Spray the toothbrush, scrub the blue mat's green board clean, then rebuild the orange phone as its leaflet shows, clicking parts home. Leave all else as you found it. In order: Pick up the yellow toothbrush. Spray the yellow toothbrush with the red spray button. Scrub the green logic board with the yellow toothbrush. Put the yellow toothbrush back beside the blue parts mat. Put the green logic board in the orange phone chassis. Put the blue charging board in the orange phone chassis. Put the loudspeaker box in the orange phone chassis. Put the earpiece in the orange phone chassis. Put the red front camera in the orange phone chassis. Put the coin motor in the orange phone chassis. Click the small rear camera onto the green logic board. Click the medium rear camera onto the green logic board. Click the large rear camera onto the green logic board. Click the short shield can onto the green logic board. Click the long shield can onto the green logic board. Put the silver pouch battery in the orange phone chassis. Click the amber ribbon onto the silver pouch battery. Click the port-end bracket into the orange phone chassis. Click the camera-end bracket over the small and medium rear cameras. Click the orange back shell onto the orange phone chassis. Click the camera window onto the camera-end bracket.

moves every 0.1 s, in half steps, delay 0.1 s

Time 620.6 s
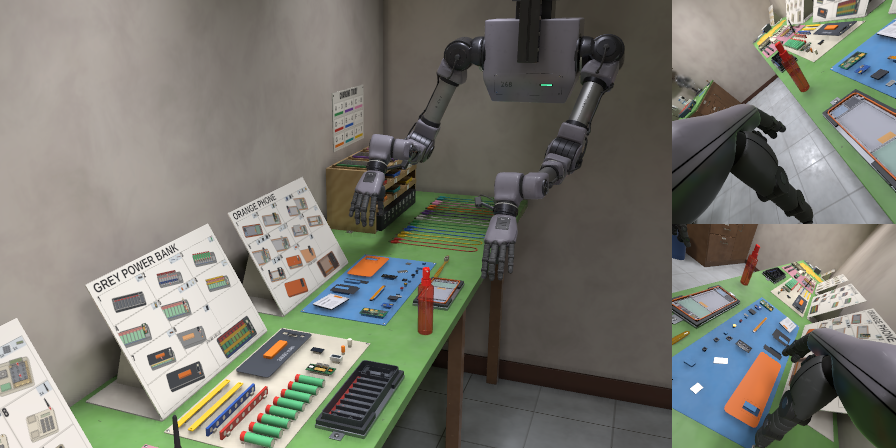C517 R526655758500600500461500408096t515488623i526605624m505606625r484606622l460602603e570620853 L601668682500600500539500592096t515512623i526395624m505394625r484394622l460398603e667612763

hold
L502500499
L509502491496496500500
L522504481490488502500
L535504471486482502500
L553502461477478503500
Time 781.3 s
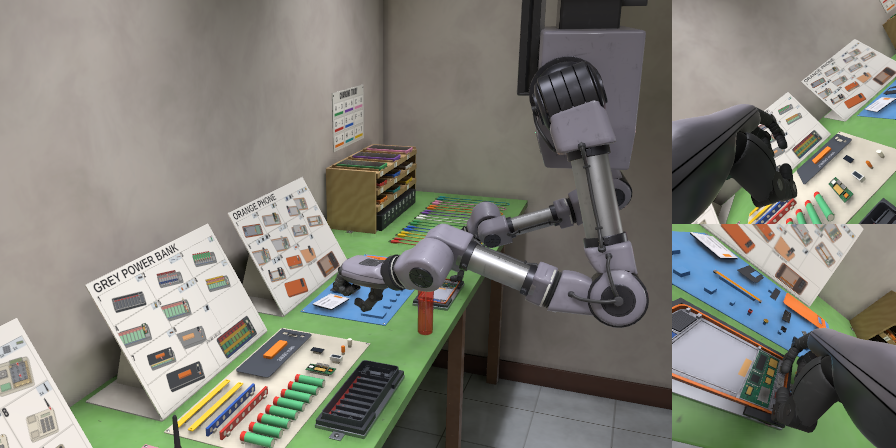C517 R575689712500600500415500553010t515529608i522564609m505544573r489540564l473538558e669615674 L505641571461587531568550447010t516471608i522436610m505457574r489460566l473463559e618622524

R498496501m500500501r500500501l500500501
R501490502
R503484503
R505478506
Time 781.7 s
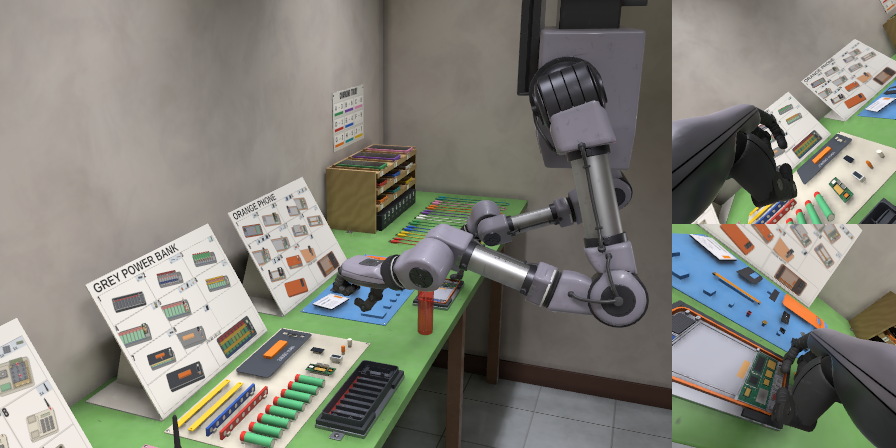C517 R575688712500600500415500553010t515529608i522564609m505544574r489540566l473538559e669614675 L505641571461587531568550447010t516471608i522436610m505457574r489460566l473463559e618622524

R508474512
R508478512
R504486509
R502496504
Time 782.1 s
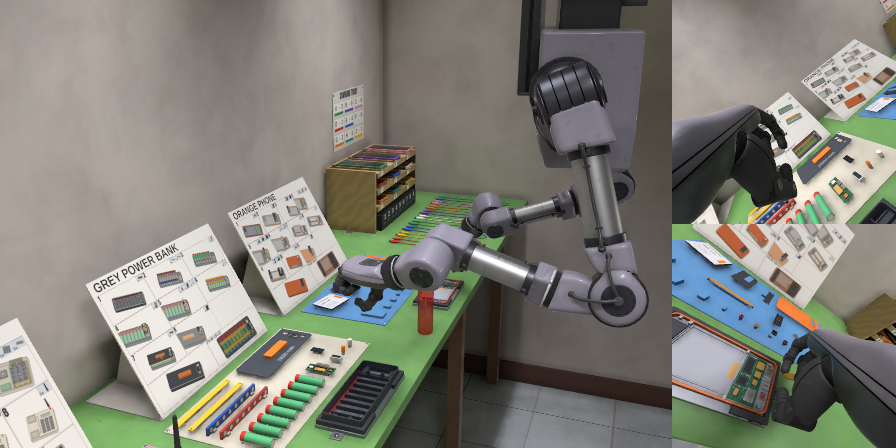C517 R577683714500600500415500553010t515529608i522564609m505544574r489540566l473538559e672611679 L505641571461586531568550447010t516471608i522436610m505457574r489460566l473463559e618622524

hold
hold
hold
R489490494t500502500i500498500
R471480489t501500500i500499500
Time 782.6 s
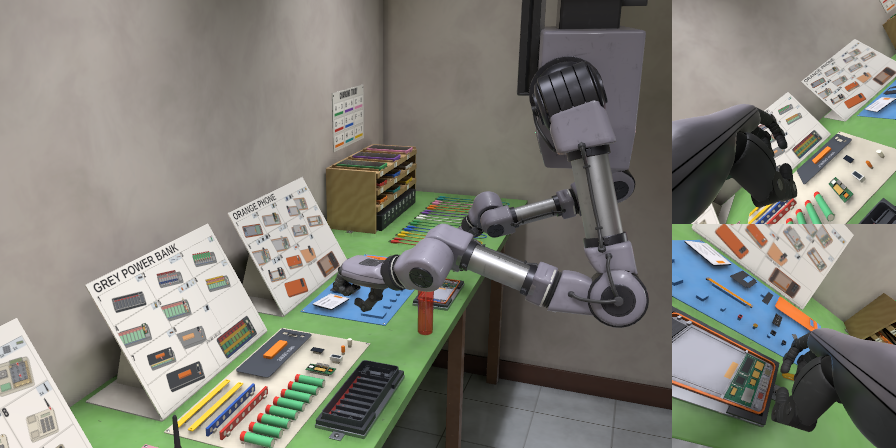C517 R577683715500600500415500553010t515529608i522564609m505544574r489540566l473538559e673611680 L505641571461587531568550447010t516471608i522436610m505457574r489460566l473463559e618622524

R442484478t501504499i500497499m500500499l500500499
R418492469t500501500i500499500m500500501l500500501
R404498462t499500500m500500501l500500501
R402500462t500504499i499495498m500500499r500500499l500500499
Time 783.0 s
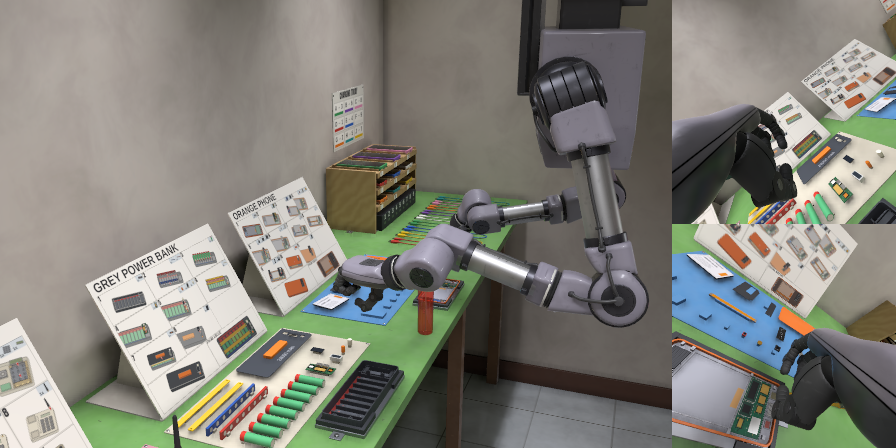C517 R566680710500600500415500553006t516532608i522561609m505544574r489540566l473538559e663618673 L505641571461587531568550447010t516471608i522436610m505457574r489460566l473463559e618622524

R409504464t500500501i500499500m500499500r500500501l500500499
R420506468t500501500i500499500m500499500
R444512477t501505498i500496498m500500498r500500499l500500499
R468518488t500501500i500499500m500501500r500500499l500500501
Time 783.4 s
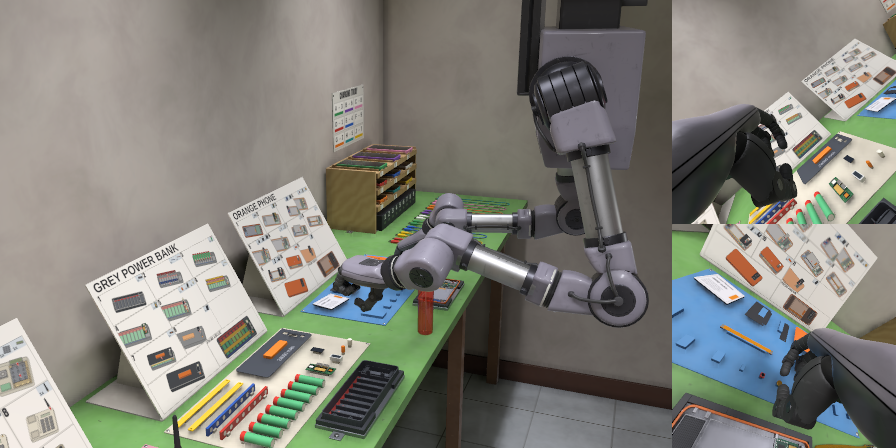C517 R547681703500600500415500553004t515533608i522559609m505543574r489540566l473538559e643626661 L505641571460586531568550447010t516471608i522436610m505457574r489460566l473463559e618622524

R489516496i500501501r500500501l500500501
R499510498i500503502r500500501
R500506500
hold
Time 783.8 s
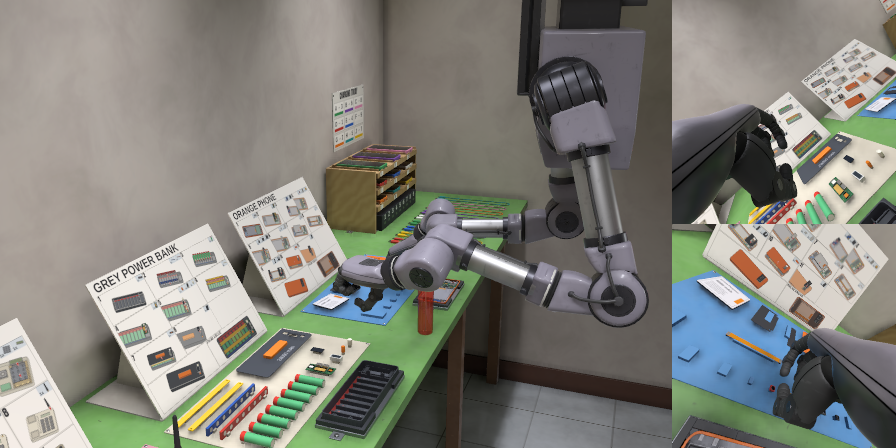C517 R543683701500600500415500553002t516534608i522558609m505544574r489540566l473538560e638627658 L505641571461587531568550447010t516471608i522436610m505457574r489460566l473463559e618622524

hold
hold
R501512502500498500500
R501524502500496500500
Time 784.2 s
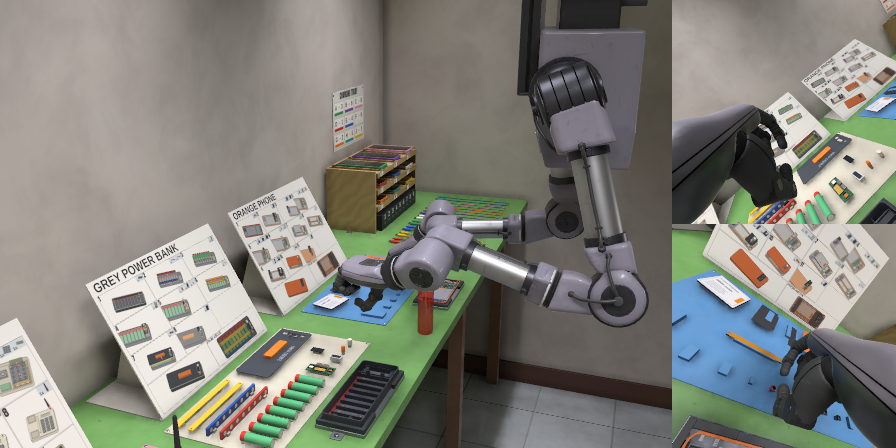C517 R542684701500600500415500553003t516534608i522559609m505544574r489540566l473538560e638627658 L505641571461587531568550447010t516471608i522436610m505457574r489460566l473463559e618622524

R501526502
R500520500500498500500
R500514500
R500508500
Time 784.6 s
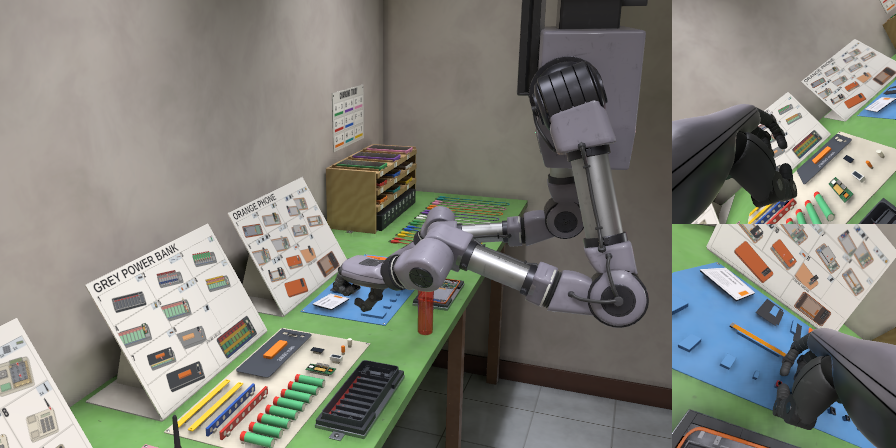C517 R543689701500600500414500551003t516534608i522559609m505544574r489540566l473538560e638627659 L505641571461587531568550447010t516471608i522436610m505457574r489460566l473463559e618622524

hold
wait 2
Rt500504500i500497500
Rt500506500i500495500
hold
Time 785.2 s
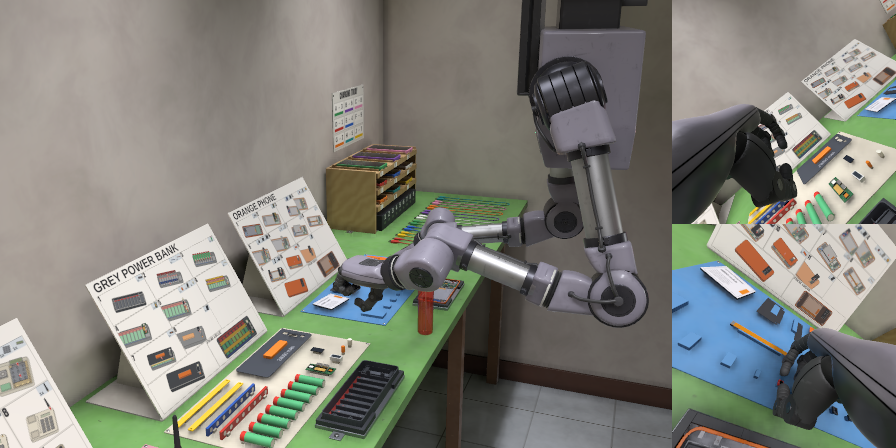C517 R543690702500600500414500551002t516534608i522559609m505544574r489540566l473538560e637627659 L505641571461587531568550447010t516471608i522436610m505457574r489460566l473463559e618622524

Ri500495500
Rt500498500i500499500
Rt501501498i500497498m500500499r500500499l500500499
Rt501504497i500496497m500500497r500500497l500500497
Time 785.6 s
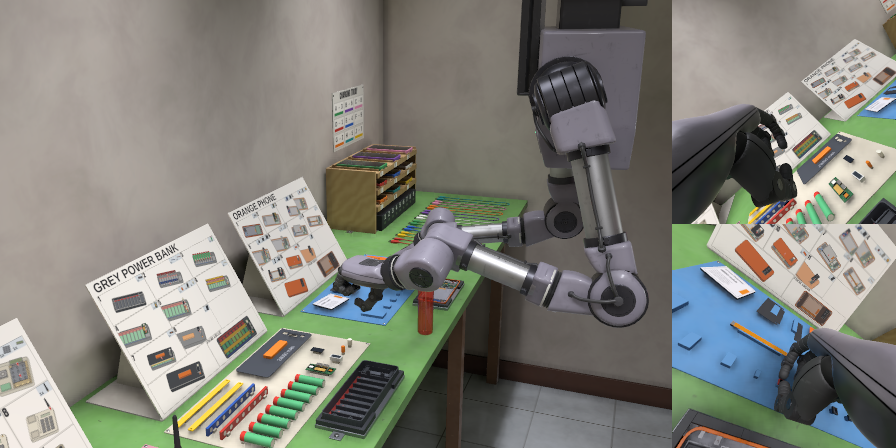C517 R543690702500600500414500551000t515538609i522555610m505544574r489540566l473538560e637627659 L505641571461587531568550447010t516471608i522436610m505457574r489460566l473463559e618622524

Rt501506497i500494497
Rm500500497r500500497l500500497
Rm500500497r500500497l500500498
Rm500500497r500500497l500500498
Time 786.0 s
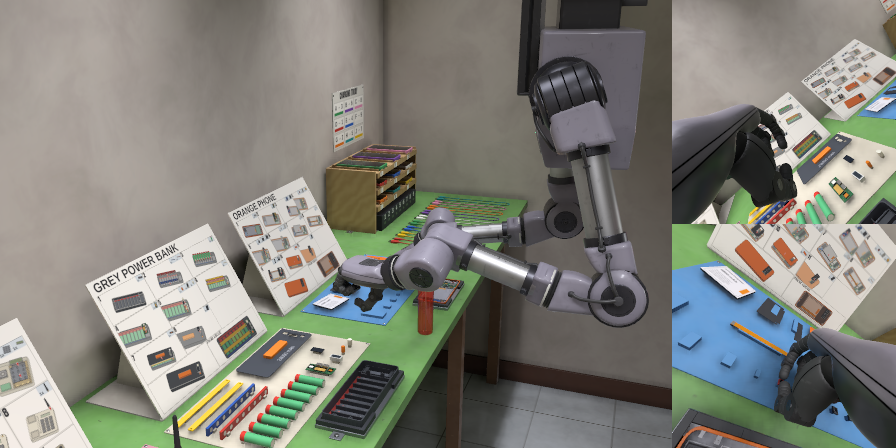C517 R543690701500600500414500551000t515537608i521554610m505544571r489540563l473538557e637627659 L505641571461587531568550447010t516471608i522436610m505457574r489460566l473463559e618622524

Rm500500497r500500497l500500498
hold
R500490500m500500497r500501497l500501498
R500474500
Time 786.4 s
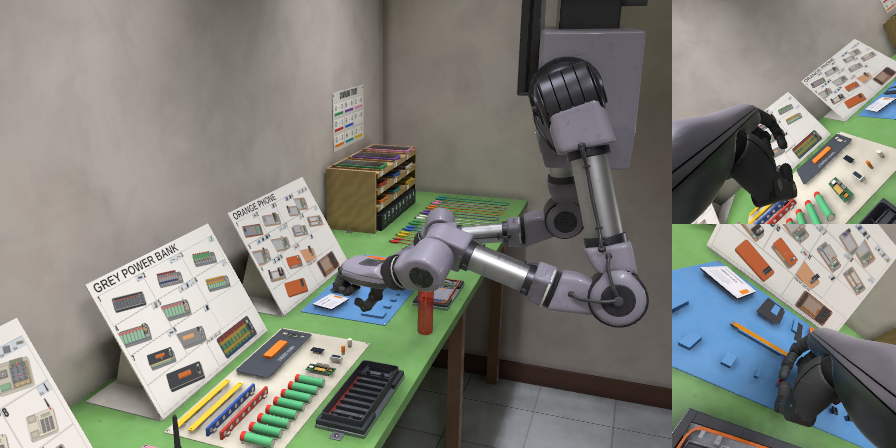C517 R543690701500600500414500551000t515537608i521554610m505544567r489540559l473538554e637627659 L505641571461587531568550447010t516471608i522436610m505457574r489460566l473463559e618622524

R518466505m500500497r500501498l500501498
R545466513
R572478518500502500500m500501498r500501499l500501499
R584490522
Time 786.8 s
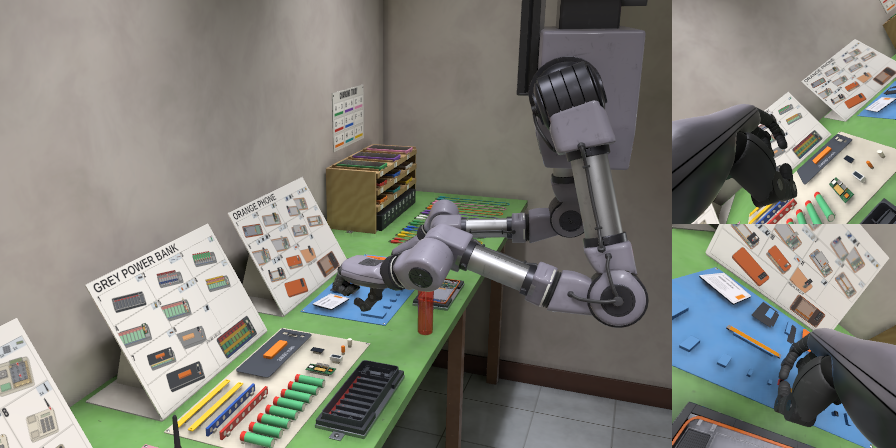C517 R547684703500600500414500551000t515537608i521554610m505544564r488541557l473539552e643626661 L505641571461586531568550447010t516471608i522436610m505457574r489460566l473463559e618622524

R589500522
R589504522500502500500
R586506521
R579508520
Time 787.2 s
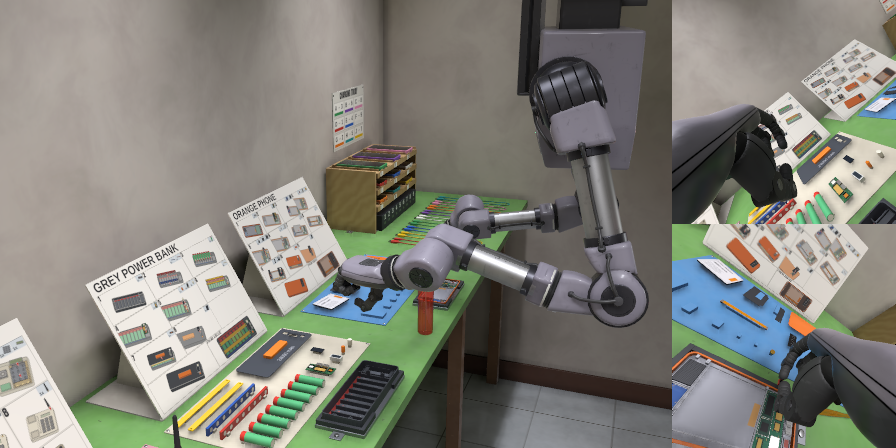C517 R565683707500600500415500552000t515537608i521554610m505545563r488542556l472540551e661620668 L505641571461587531568550447010t516471608i522436610m505457574r489460566l473463559e618622524

R559512515
R536516508
R516516502
R505512502500502500500
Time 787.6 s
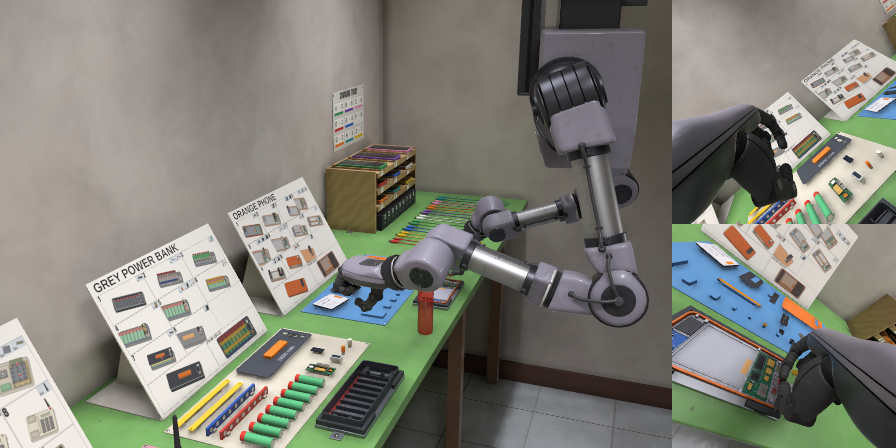C517 R578685710500600500415500553000t515537608i521554610m505545563r488542556l472540551e673612674 L505641571461587531568550447010t516471608i522436610m505457574r489460566l473463559e618622524

R501508502
hold
hold
hold
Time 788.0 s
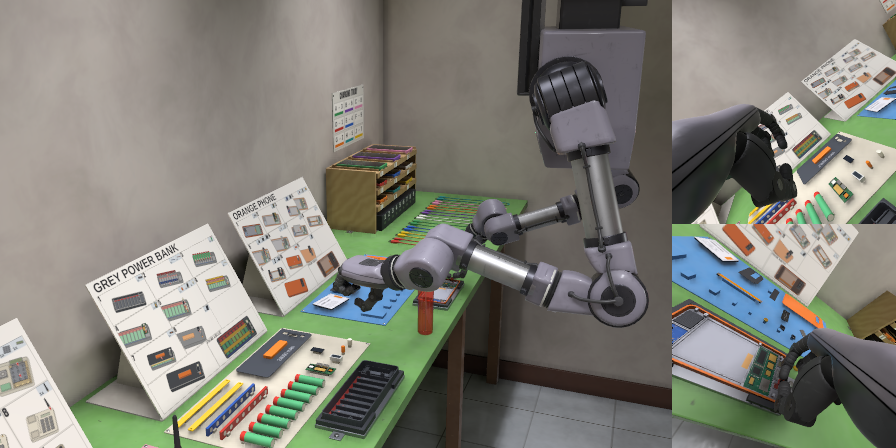C517 R579687710500600500415500553000t515537608i521554610m505545563r488542556l472540551e673612674 L505641571461587531568550447010t516471608i522436610m505457574r489460566l473463559e618622524

R500508500
R500514500
R500512500
R500506500
hold
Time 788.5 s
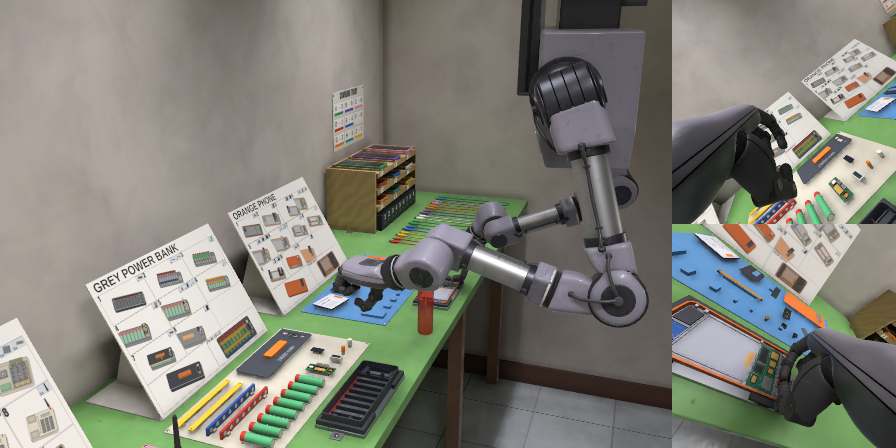C517 R579689710500600500415500553000t515537608i521554610m505545563r488542556l472540551e672613673 L505641571461587531568550447010t516471608i522436610m505457574r489460566l473463559e618622524

hold
R502502499
R504502500
hold
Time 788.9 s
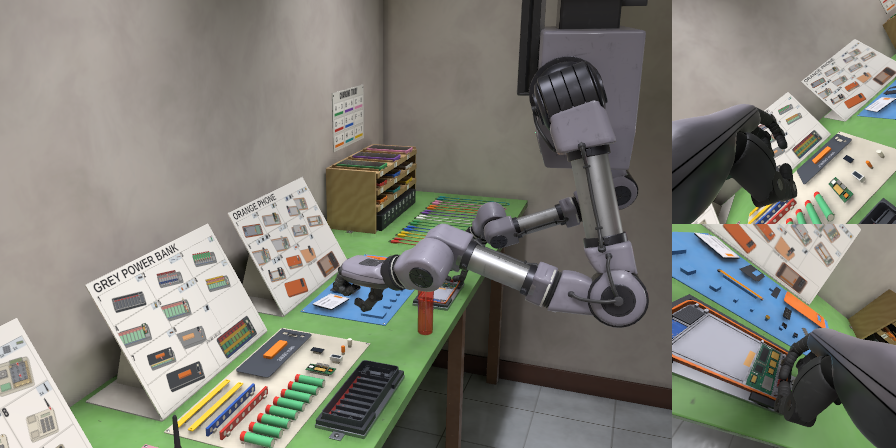C517 R579689710500600500415500553000t515537608i521554610m505545563r488542556l472540551e672613673 L505641571461586531568550447010t516471608i522436610m505457574r489460566l473463559e618622524

R502500499
R500500500
hold
Rt501504499i500495497r500501500
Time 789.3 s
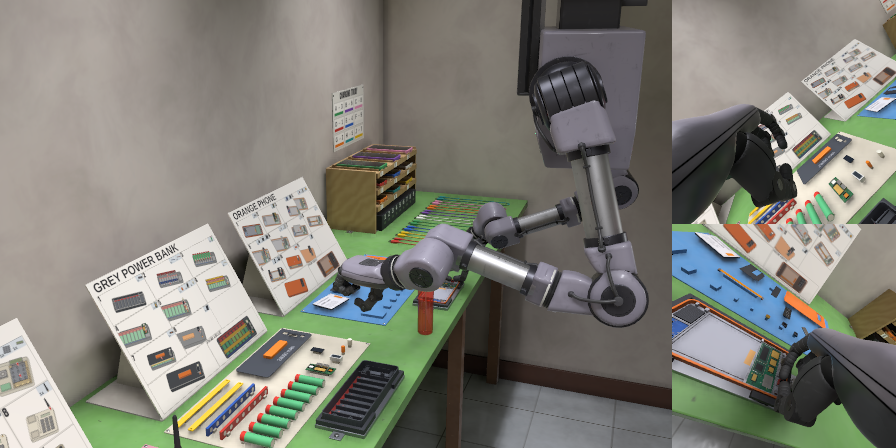C517 R579689710500600500415500553000t515537608i521554610m505545563r488542556l472540551e672613673 L505641571461587531568550447010t516471608i522436610m505457574r489460566l473463559e618622524

Rt500501500i500498499
Rt500499500i500501500r500499500
Rr500499500
Rt500498500i500502500
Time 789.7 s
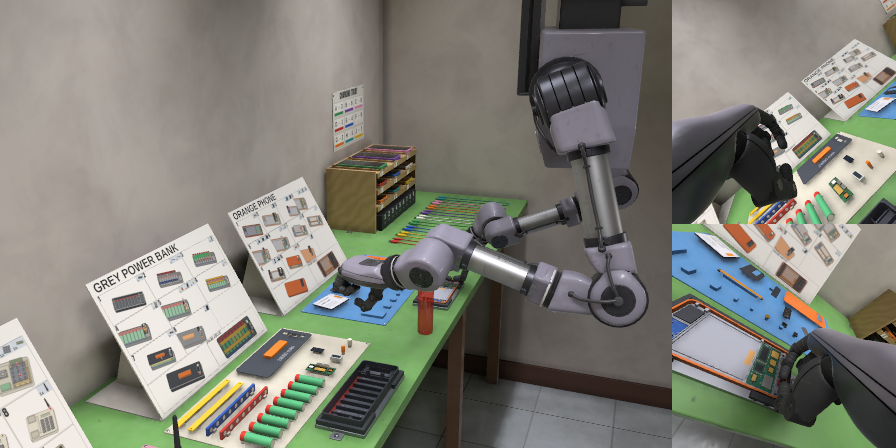C517 R579689710500600500415500553000t515537608i521554610m505545563r488543556l472540551e672613673 L505641571461587531568550447010t516471608i522436610m505457574r489460566l473463559e618622524

Ri500502500
Rt500496500i500503500
Rt500495500i500503500
hold
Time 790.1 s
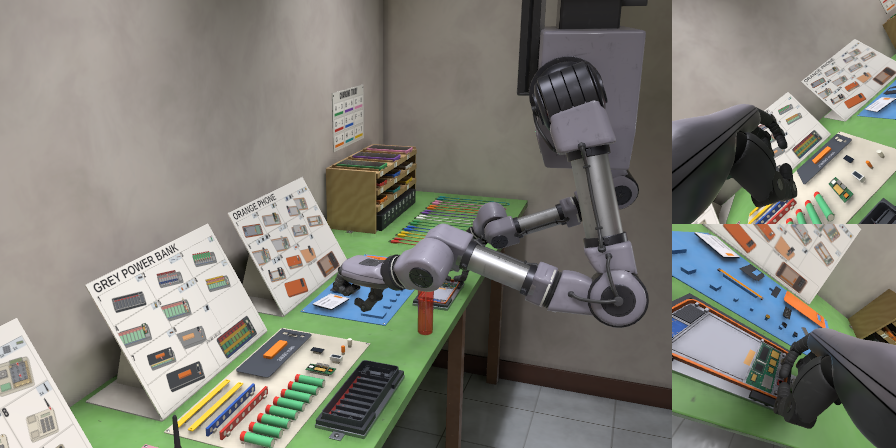C517 R579689710500600500415500553001t515535608i522557610m505545563r488542556l472540551e672613673 L505641571461587531568550447010t516471608i522436610m505457574r489460566l473463559e618622524

Rt500497500
hold
R500498500
R500494500
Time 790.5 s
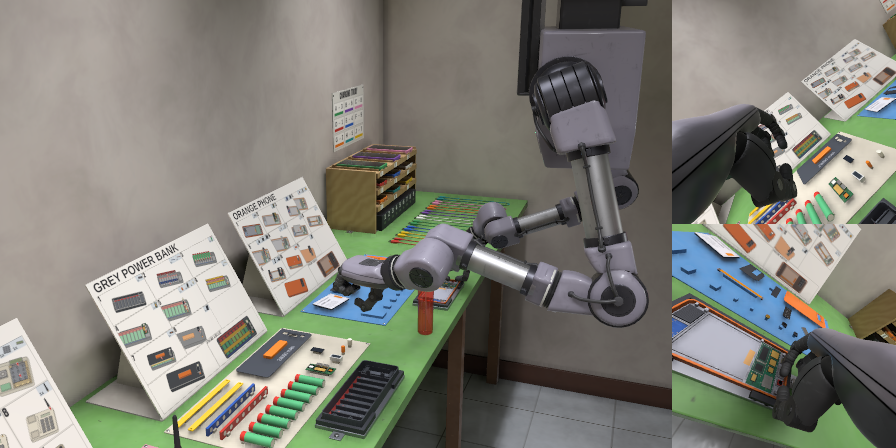C517 R579689710500600500415500553006t515531608i522559610m505545563r488542556l472540551e672613673 L505641571461587531568550447010t516471608i522436610m505457574r489460566l473463559e618622524

R501486502t500501501i500501500m500499502r500500502l500499502
R504480505t500502501m500499506r500499505l500499504
R507476510r500499505l500499505
R508476512m500500506r500499506l500499505
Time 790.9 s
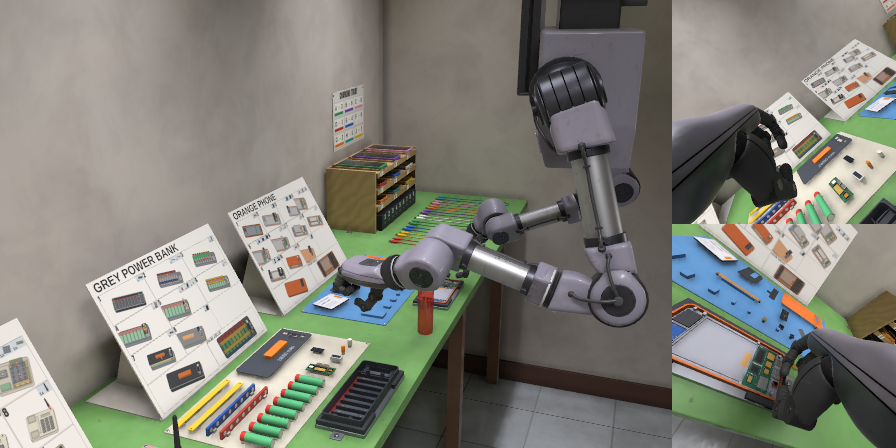C517 R580686711500600500415500553005t515532609i522559610m505544567r488541560l473539554e674612675 L505641571461587531568550447010t516471608i522436610m505457574r489460566l473463559e618622524

R507482510m500500506r500499505l500499504
R502490505
Rr500500502
hold
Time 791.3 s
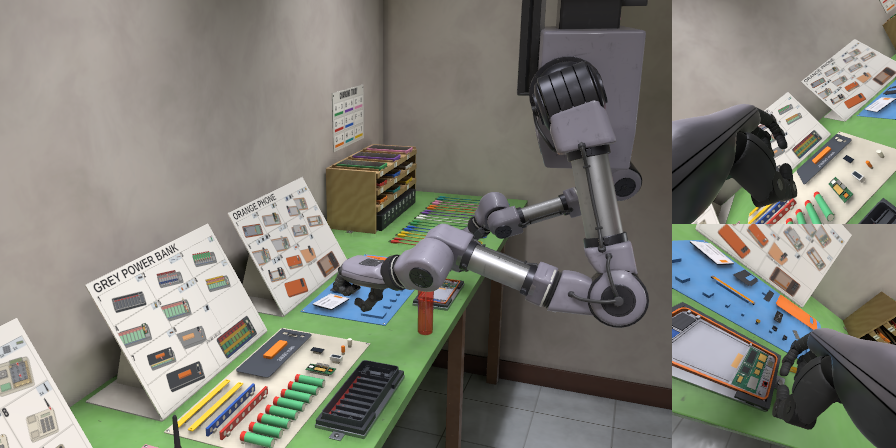C517 R581683713500600500415500553004t515533609i522560610m505544573r489540565l473538559e676609679 L505641571461587531568550447010t516471608i522436610m505457574r489460566l473463559e618622524

hold
R488490499i500501500
R472482497
R443486495
R417494491
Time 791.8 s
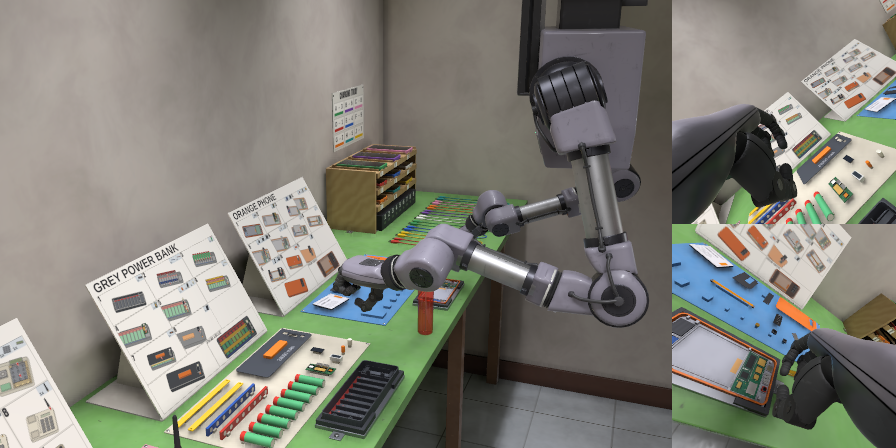C517 R579681713500600500415500553004t515533609i522560610m505544574r489540566l473538559e674610679 L505641571461587531568550447010t516471608i522436610m505457574r489460566l473463559e618622524

R403498488
R401500489
R408504490
R417506491
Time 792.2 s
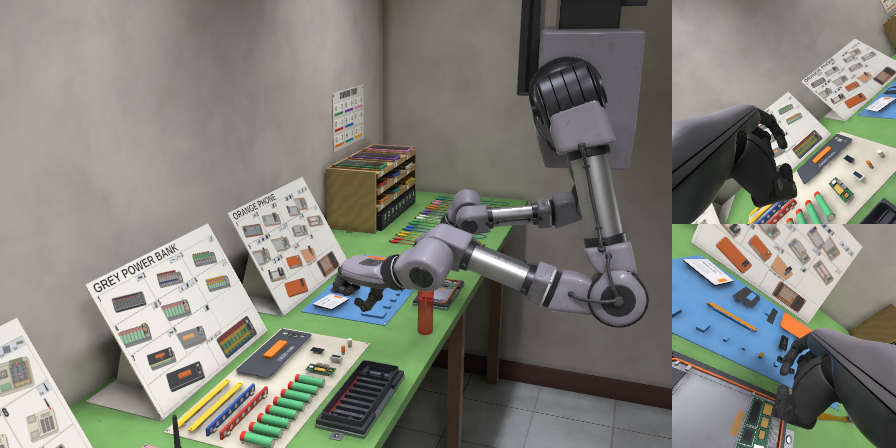C517 R562680711500600500415500553005t515533609i522560610m505544574r489540566l473538559e656621672 L505641571460586531568550447010t516471608i522436610m505457574r489460566l473463559e618622524

R444512492
R470518496
R490518498
R496510502501498502500
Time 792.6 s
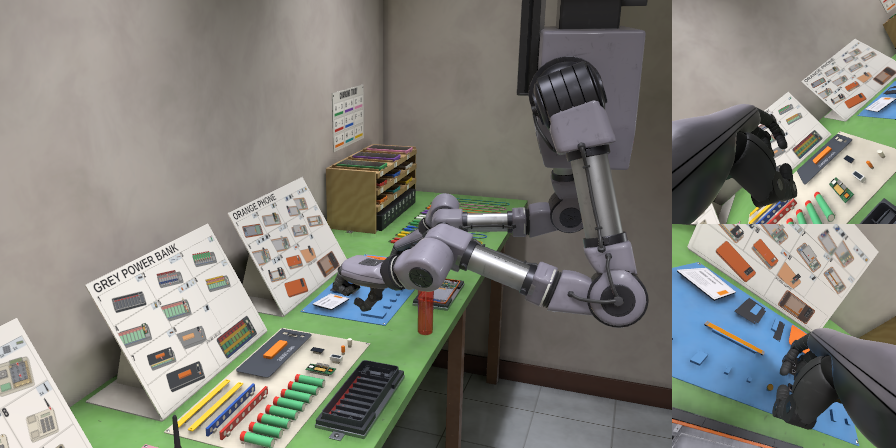C517 R546683709500600500415500553005t515533609i522561610m505544574r489540566l473538559e642626667 L505641571461586531568550447010t516471608i522436610m505457574r489460566l473463559e618622524

R501504502
R503502501500500500500
hold
hold
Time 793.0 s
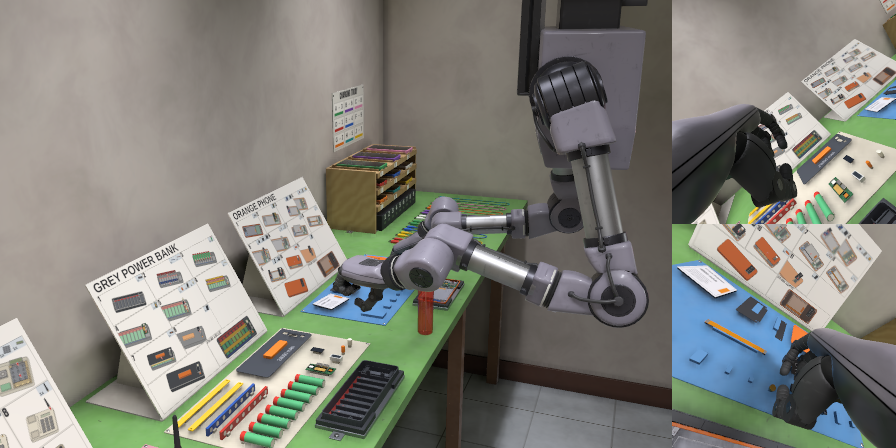C517 R546684709500600500415500552005t515533609i522561610m505544574r489540566l473538559e642626667 L505641571461587531568550447010t516471608i522436610m505457574r489460566l473463559e618622524

R500514500
R499526498
R501526497
R501520497
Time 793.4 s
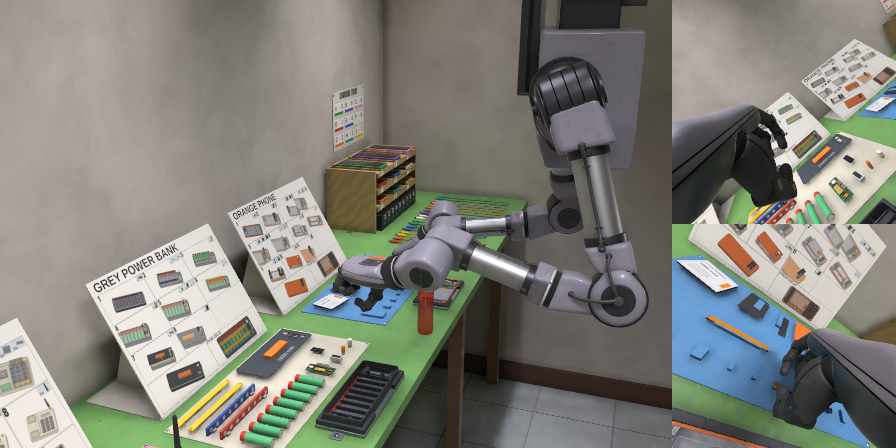C517 R546688709500600500415500553005t515533609i522561610m505544574r489540566l473538559e641626667 L505641571461587531568550447010t516471608i522436610m505457574r489460566l473463559e618622524

R502514499
R500508500
hold
hold
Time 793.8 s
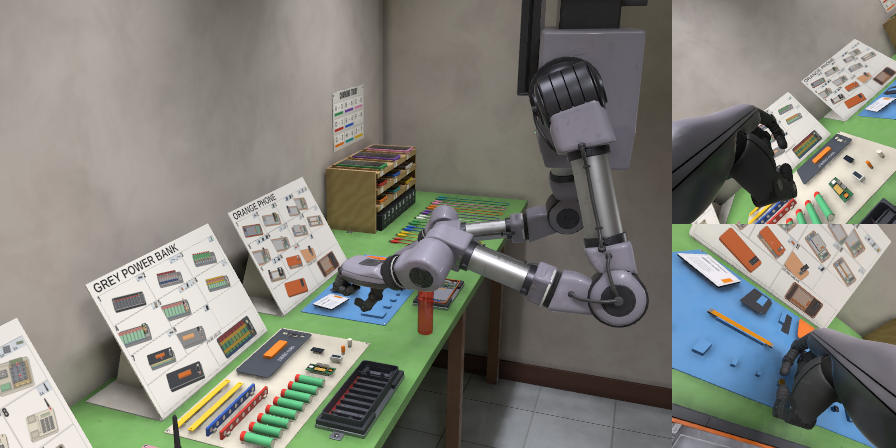C517 R546690709500600500415500553005t515533609i522561610m505544574r489540566l473538559e641626666 L505641571461587531568550447010t516471608i522436610m505457574r489460566l473463559e618622524

hold
Rt500504500i500496500
Rt500505500i499495500
Ri499495500
Rt500504500i499494500
Rt500498499i500499499
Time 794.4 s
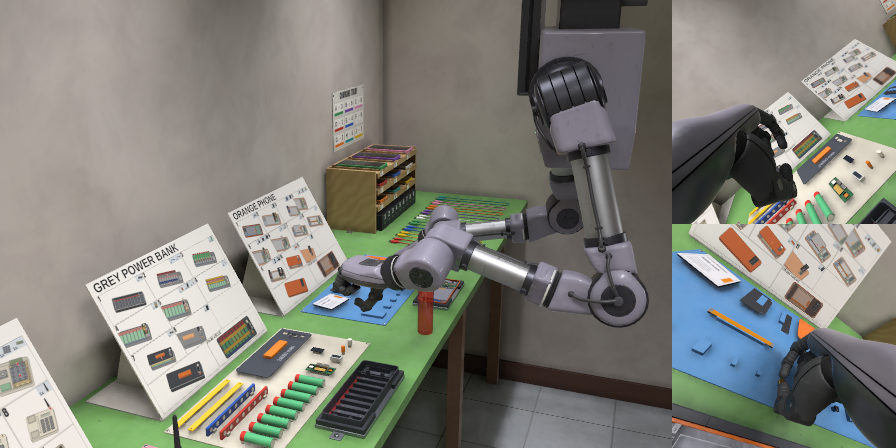C517 R546690709500600500415500553000t515537609i522556610m505544574r489540566l473538559e641626666 L505641571461587531568550447010t516471608i522436610m505457574r489460566l473463559e618622524

Rt501501498i500497497r500500499
Rt501505497i500495496m500500497r500500497l500500498
Rt501506497
Rt501507497m500500497r500500497l500500497
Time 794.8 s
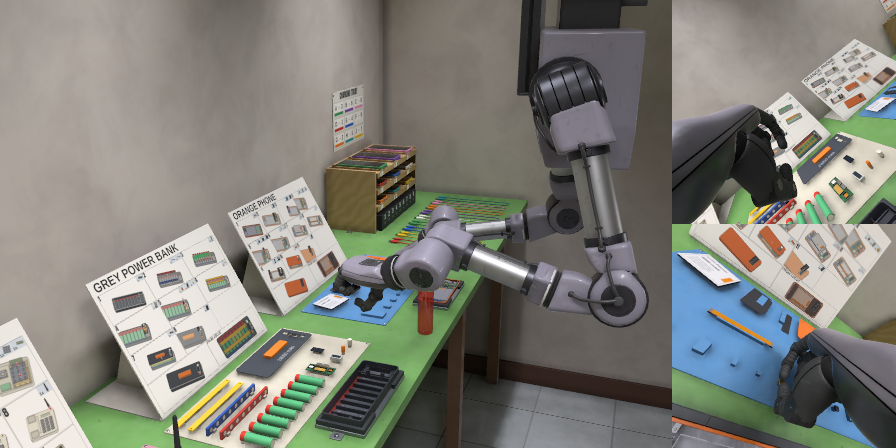C517 R546690709500600500415500553000t515536608i522555609m505544573r489540565l473538559e641626666 L505641571461587531568550447010t516471608i522436610m505457574r489460566l473463559e618622524

Rm500500497r500500497
Ri500494497m500500497l500500498
Rm500500497r500500497l500500498
hold
